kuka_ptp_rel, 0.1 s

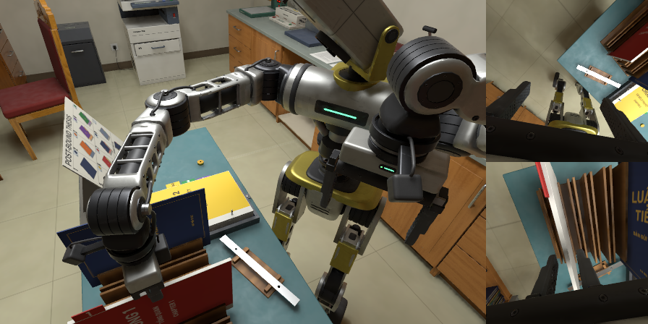R joints 92 20 -87 55 -89 95 68, 575 -150 250, -4 2 -100, -54 -84 0, 30. L joints 129 35 -98 100 -56 99 -115, 383 128 433, 0 0 -100, 0 -100 0, 110. Torso joints 475. Base. Camera 707 123 755, -65 -41 -64, -54 84 1

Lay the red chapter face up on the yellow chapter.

R: PTP_REL {A1 -1.25, A2 0.10, A3 -0.37, A4 0.12, A5 -0.51, A6 -1.33, A7 -0.03}
